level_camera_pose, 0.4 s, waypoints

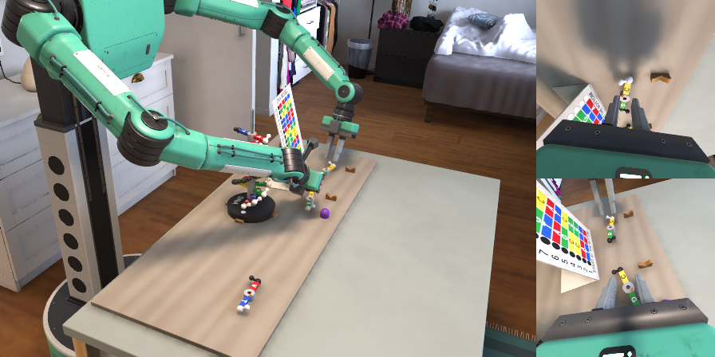R 140 704 1255, 35 67 65, 88 1 -48, 34. L 224 705 1463, -22 93 -30, 81 0 -59, 21. Base. Camera 770, 1 48 88, 100 -3 0
R535676564535567565588501452034 L556676616478593470581500441021 B500500500

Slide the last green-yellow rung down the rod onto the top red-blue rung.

R535680563535567565588500452034
